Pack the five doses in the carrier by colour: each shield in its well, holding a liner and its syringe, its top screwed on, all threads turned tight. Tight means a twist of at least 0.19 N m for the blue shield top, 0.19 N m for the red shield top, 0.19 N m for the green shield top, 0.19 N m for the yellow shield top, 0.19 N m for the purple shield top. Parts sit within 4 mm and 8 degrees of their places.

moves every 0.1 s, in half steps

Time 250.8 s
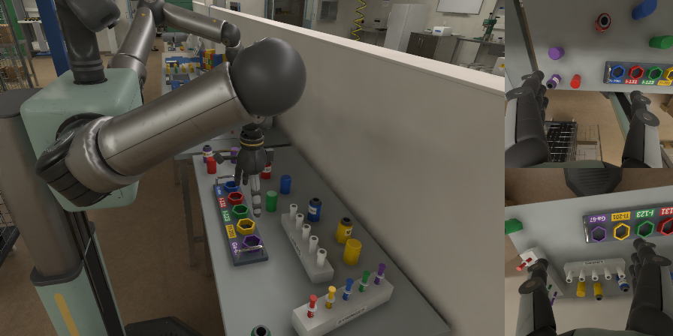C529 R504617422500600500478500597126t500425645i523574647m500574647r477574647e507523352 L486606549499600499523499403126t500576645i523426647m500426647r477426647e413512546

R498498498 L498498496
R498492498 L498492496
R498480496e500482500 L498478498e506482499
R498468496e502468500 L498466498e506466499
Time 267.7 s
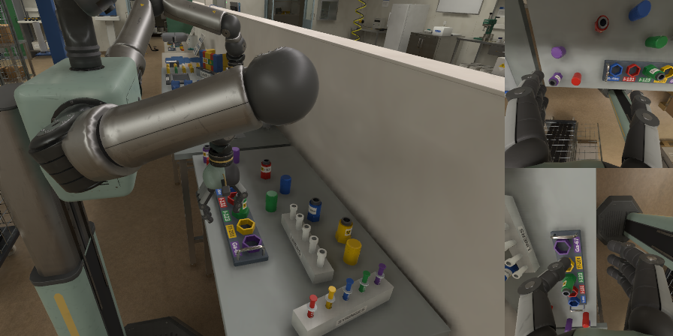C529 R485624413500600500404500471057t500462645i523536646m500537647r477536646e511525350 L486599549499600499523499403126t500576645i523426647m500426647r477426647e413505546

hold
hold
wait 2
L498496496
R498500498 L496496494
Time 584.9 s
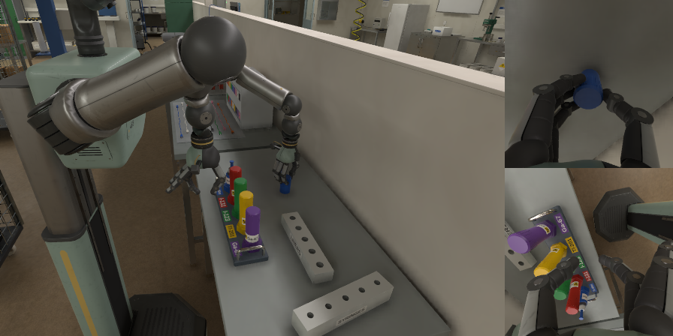C529 R470624437500600500400500501029t500476645i523601631m500523647r477603629e486518374 L538663518497600498577504564038t500528644i523486646m500472647r477484647e479559548

L486446497500484498500t500474490i500512495m500516496r500516494
L474430496502470498500t500471488i500513494m500517495r500517493e486462527
L455426496502446500500t500469487i500514494m500518495r500518493e481454532
L439430493500424500500e471450543
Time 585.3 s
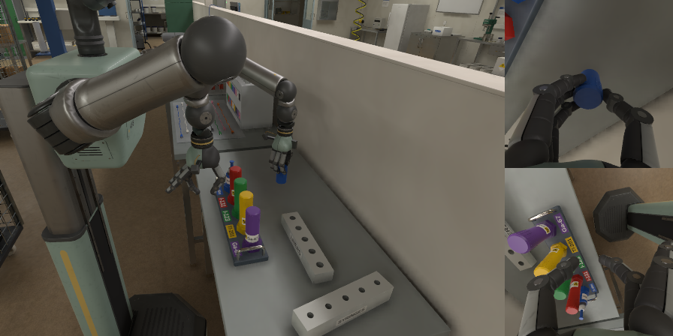C529 R470624437500600500400500501029t500476645i523601631m500523647r477603629e486518374 L531650517498600499553502585037t500527644i523487646m500472647r477484647e475551554

L427436494500412500500e466458547
L427438492500406500500e465458541
L425440492500402500500e465454535
L423436492500402500500e464442527
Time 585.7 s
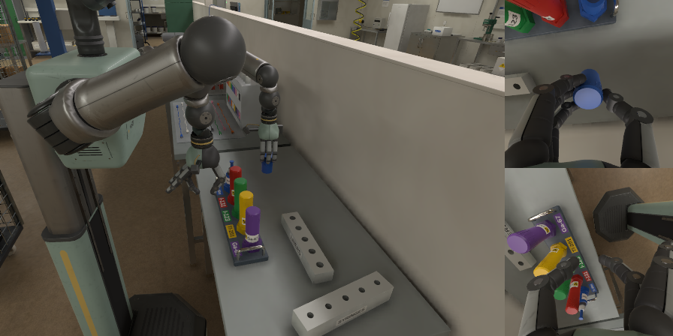C529 R470624437500600500400500501029t500476645i523601631m500523647r477603629e486518374 L516637516500600499487501599037t500527644i523487646m500472647r477484647e467541565

L421434491500400500500e462438523
L421436491498398500500e458438522
L421436493498398498500e456452524
L423436492498402498500e457454518
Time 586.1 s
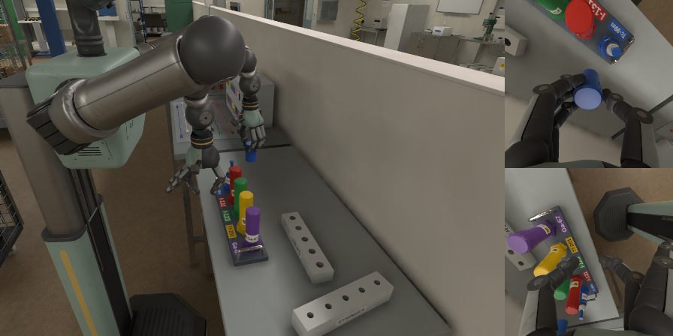C529 R470624437500600500400500501029t500476645i523601631m500523647r477603629e486518374 L499624515502600500423502563037t500527644i523487646m500472647r477484647e457529571

L427442492498406500500e461462515
L435452491498416500500e465460509
L447474492498430500500e474472506
L461498495498446500500e488494505
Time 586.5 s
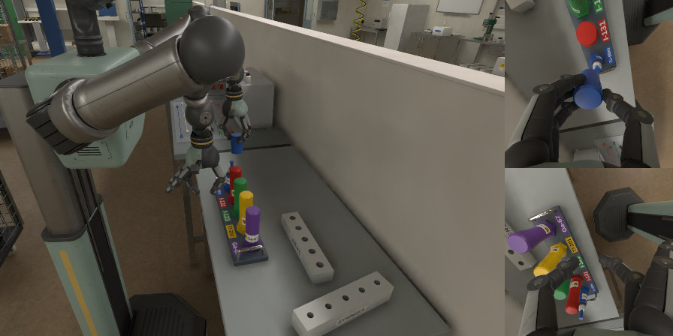C529 R470624437500600500400500501029t500476645i523601631m500523647r477603629e486518374 L487616514503600500401503511037t500527644i523487646m500472647r477484647e449521574

L476524496500468500500e504514506
L488538497500486500500e514520499
L496530498e514514497
L500512498t500470487i500513495m500519494r500518492e508508497
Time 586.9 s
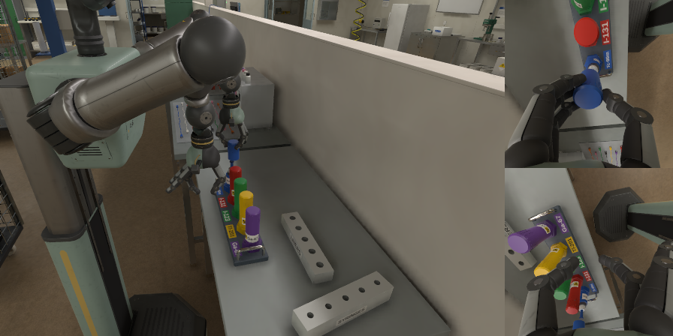C529 R470624437500600500400500501029t500476645i523601631m500523647r477603629e486518374 L485623514503600500400503501037t500527644i523487646m500472647r477484647e450524575

L498500498e504502498
Le502500498
hold
hold
hold
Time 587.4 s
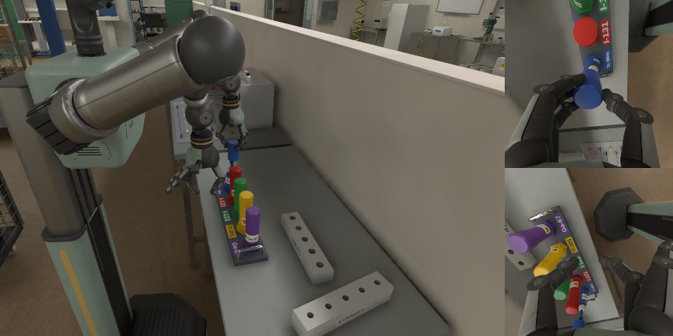C529 R470624437500600500400500501029t500476645i523601631m500523647r477603629e486518374 L485624514503600500400503501037t500527644i523487646m500472647r477484647e450525575

hold
hold
L492504495
L487512493502500500500
